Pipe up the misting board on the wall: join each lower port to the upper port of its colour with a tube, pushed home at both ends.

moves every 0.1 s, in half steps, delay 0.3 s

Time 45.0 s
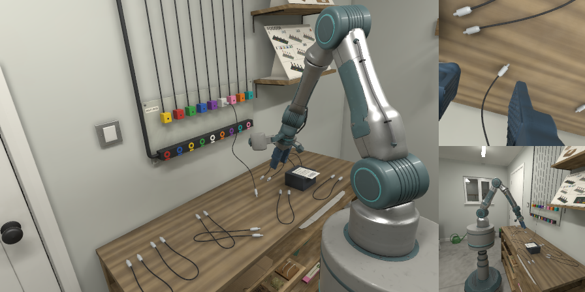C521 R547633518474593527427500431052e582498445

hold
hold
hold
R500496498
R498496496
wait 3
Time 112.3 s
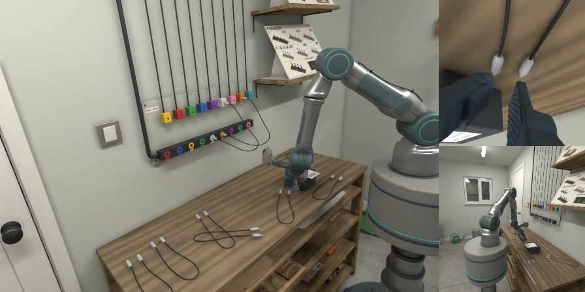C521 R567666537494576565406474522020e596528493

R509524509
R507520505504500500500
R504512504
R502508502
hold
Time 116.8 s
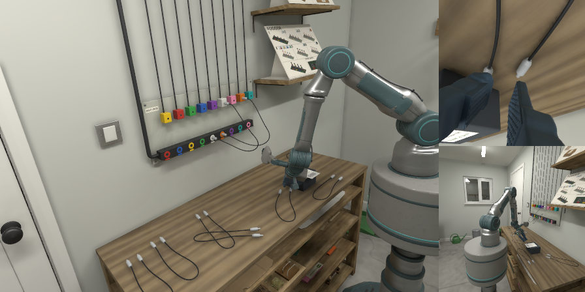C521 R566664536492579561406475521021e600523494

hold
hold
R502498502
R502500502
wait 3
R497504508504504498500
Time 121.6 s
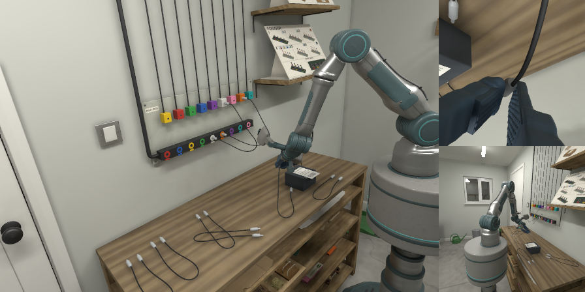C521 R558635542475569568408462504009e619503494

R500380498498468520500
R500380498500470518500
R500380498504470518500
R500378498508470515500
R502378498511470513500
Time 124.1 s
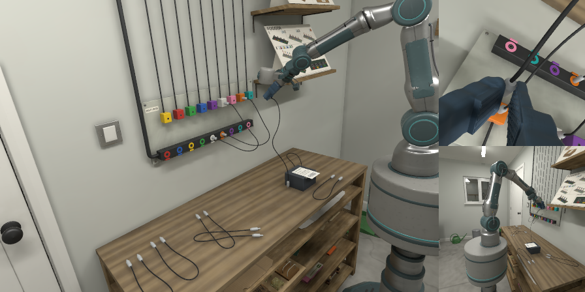C521 R550567579454570555439520424009e655488501

R500512562520504482500
R501504536513502489500
R503500514
hold
hold
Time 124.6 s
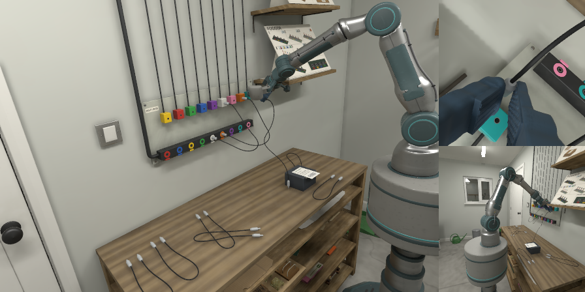C521 R549572599472565570444548433009e643493509

hold
hold
hold
hold
hold
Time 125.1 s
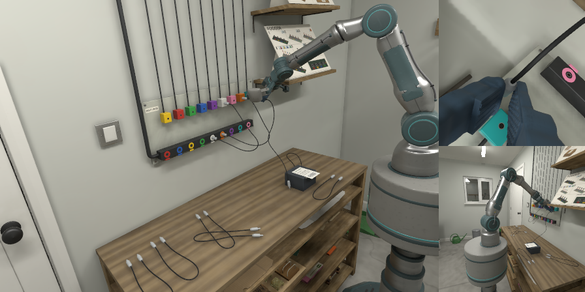C521 R549572599472564571444549434009e643493509

R502496498
R492492497
R477484494
R463478493
R455474496
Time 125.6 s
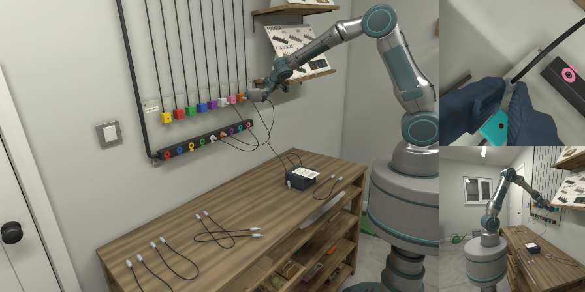C521 R548572599472564571444549434009e642493509

R460480504
R473490513
R482496520
R486496521
R489496515
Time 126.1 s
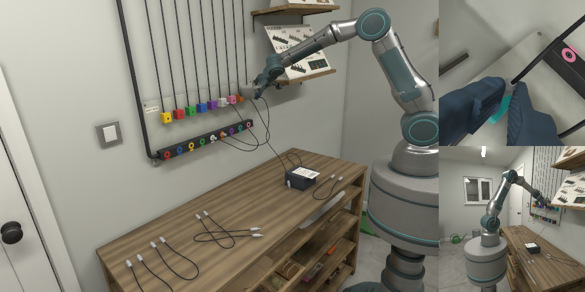C521 R539568599473565571444549434009e636496511

R491496513
hold
hold
hold
R498494504
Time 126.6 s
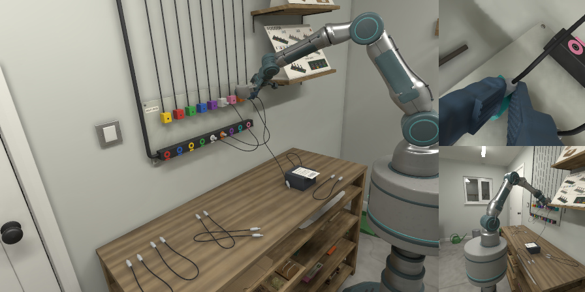C521 R536568602473565571444549434008e633499513

R504496500502498502511
R506496497
hold
hold
hold
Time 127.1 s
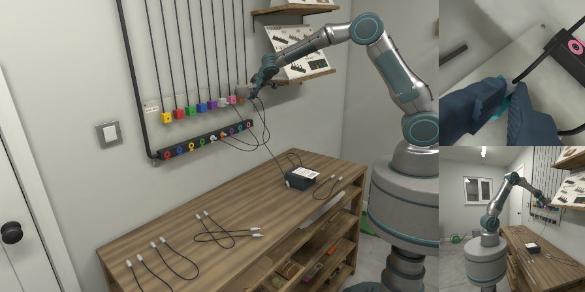C521 R536568602473565571444549434010e634498513

R512504497502502502500
R516514498502504502500
R520516498504506502500
R518512500504506502500
R512506501502504502500
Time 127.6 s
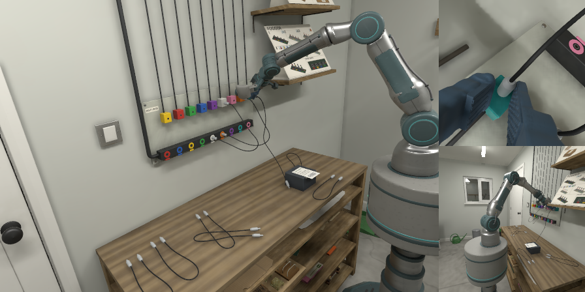C521 R537569602473564572443549434019e635497512

hold
hold
R504498500500500500481
hold
hold
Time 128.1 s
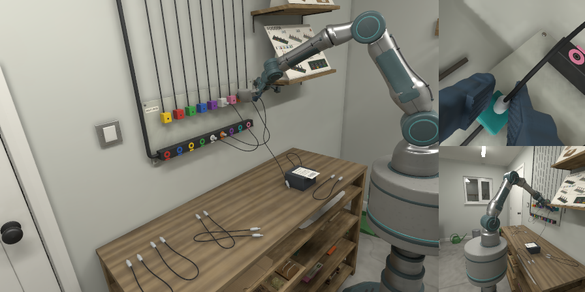C521 R540571602474562574440550437019e635497512

hold
hold
hold
R502496500
R496496504
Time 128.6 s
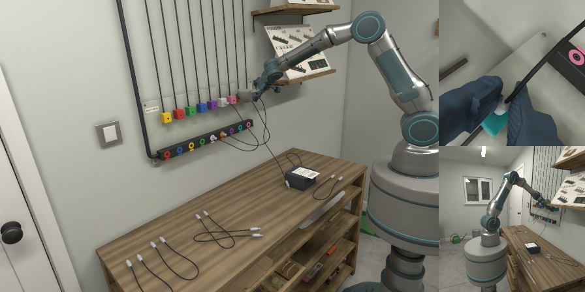C521 R540572602474562574440550437011e635497512

R491498513
R486498519
R480502526
R477502530
R477504530
R477506530
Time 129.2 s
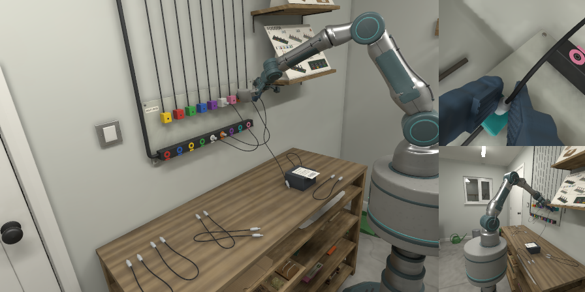C521 R539571603475563574440550438011e633499513

R479506528
R487502515
R498500502
R500498500
hold
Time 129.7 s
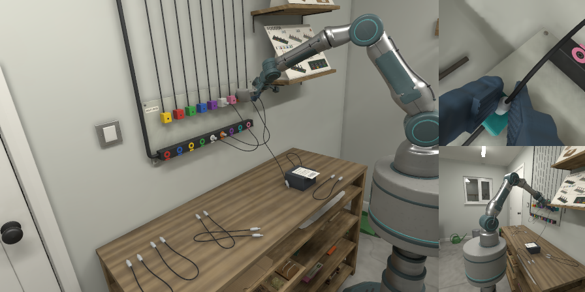C521 R539571603476563574440550438011e632500514

R500498502
hold
R500498502500500500515
hold
hold
hold
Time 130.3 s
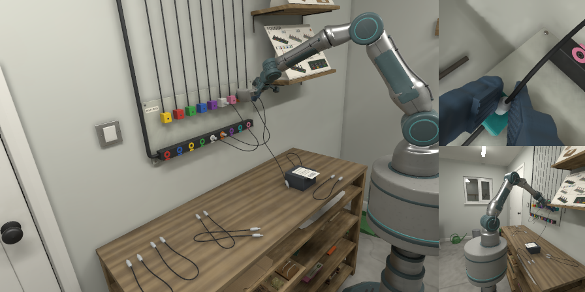C521 R539571603475562574440550438011e633498513

R506494495
R505492491
R506488483
R511474467
R517460448498500502526
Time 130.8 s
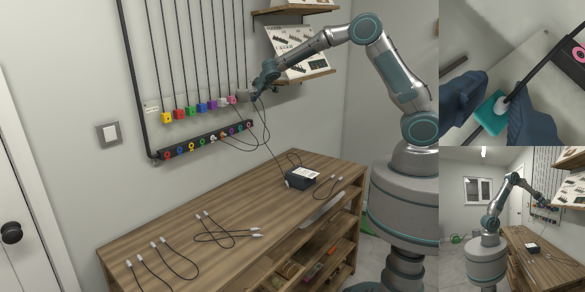C521 R538571603475562574440550438026e634498513

R533458430496500502500
R550466419492502501500
R566480415488504501500
R576492414484504502500
R580500414482504502500
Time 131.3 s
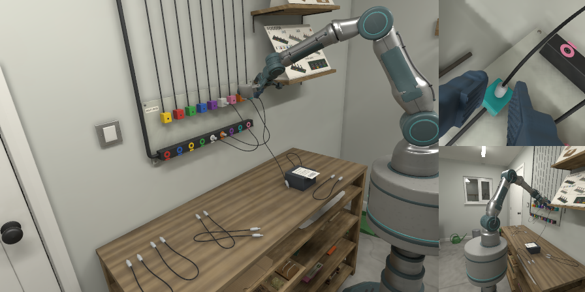C521 R543564591474563573440549437032e643492504

R582504412482504502500
R580512412482506502500
R576524412480506502500
R568544417478504502500
R561562422478504502500
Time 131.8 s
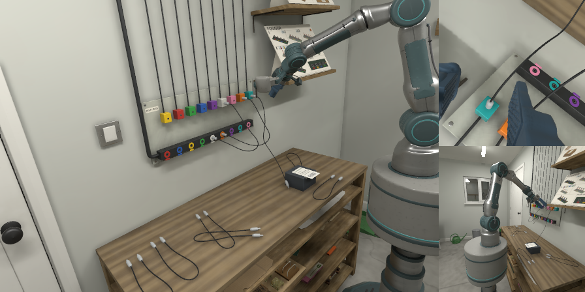C521 R562563569475571565437539433052e664485494

R551580429478506502500
R540594438476506502500
R527604449478506502500
R518608458480506502500
R512610463480504502500
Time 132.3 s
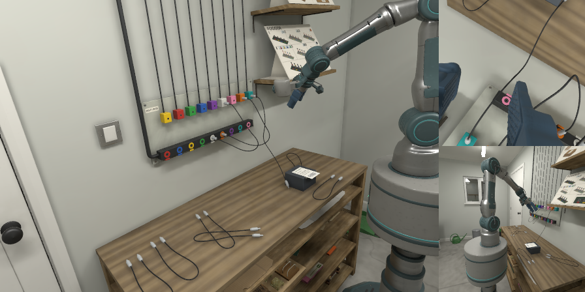C521 R577578550475581553433525431052e674484490

R511610467482504502500
R509610469482504504500
R507612469482504504500
R507612469482502504500
R507606469484502504500
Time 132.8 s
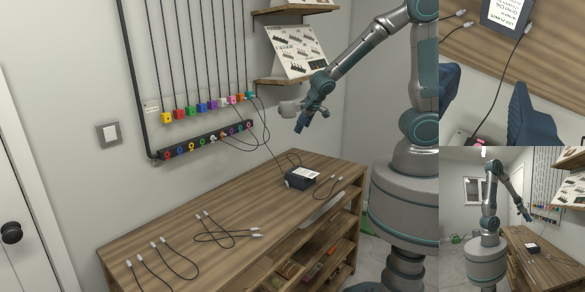C521 R581606540476588541429513431052e662486493

R508586475488502503500
R506560481490502501500
R505530489
hold
hold
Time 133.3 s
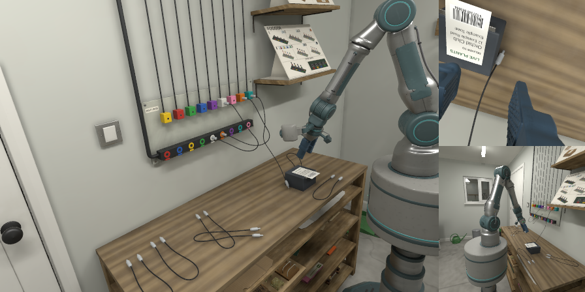C521 R582632533475592529427502431052e644491500

hold
R502498500
hold
R500500502496500502492
R497502508488498505500
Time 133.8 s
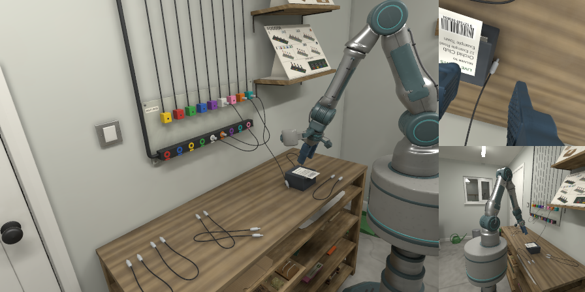C521 R582634532475593528427501432052e643492500

R488504519481496514500
R475504535478494524500
R472504539481490530500
R470500541485490534500
R472498541493490537500
R472498543504490538500
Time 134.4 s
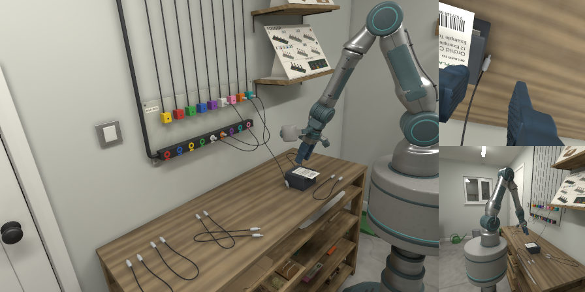C521 R578636537463592515430483430044e642493508

R474498541512490537500
R476498539517492534500
R481498534523494532500
R485498530527494528500
R487498527530496523500
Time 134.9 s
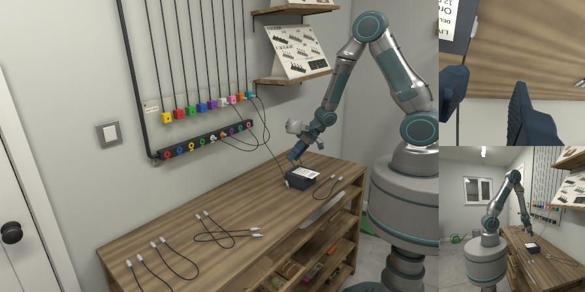C521 R570636547435576509446463424044e638499522

R487498529534498519500
R490502537538500514500
R491510549537504510500
R493516553537506508500
R496520543537506505500
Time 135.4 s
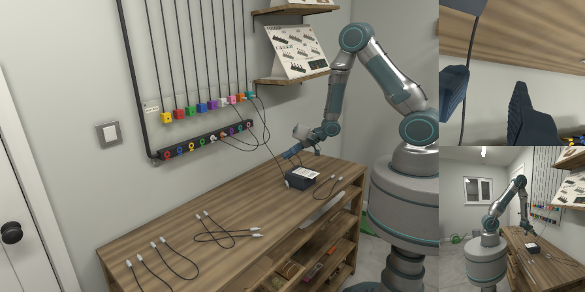C521 R566636556421556523457474414044e630508531

R491520531532504503500
R478524526518502500500
R464526526508500501500
R458524524
R462520520500500500500
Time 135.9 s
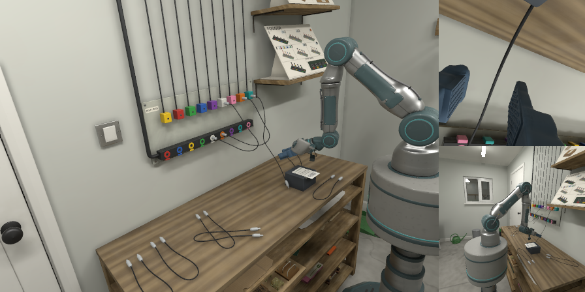C521 R563641567419543540455498411044e619520538

R471512515
R485506508
hold
hold
R502498500
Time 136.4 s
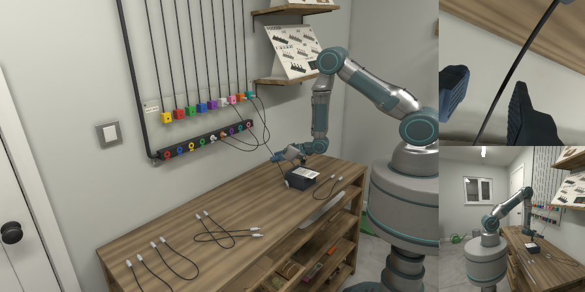C521 R554647572419542541455500411044e615526539

hold
R502498500500500500460
R502496498500500500460
R502496498500500500460
R502498498500500500465
R502498500
hold
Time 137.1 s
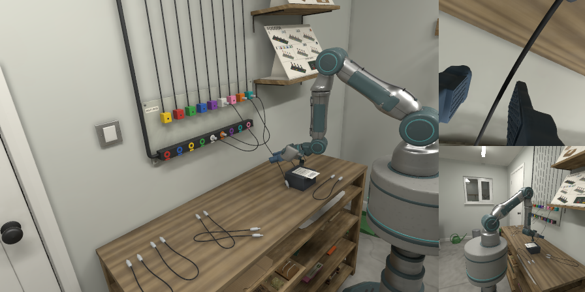C521 R554647572419542541455500411023e615526539

R502492502
R504482504
R505468508
R505456512
R497452512
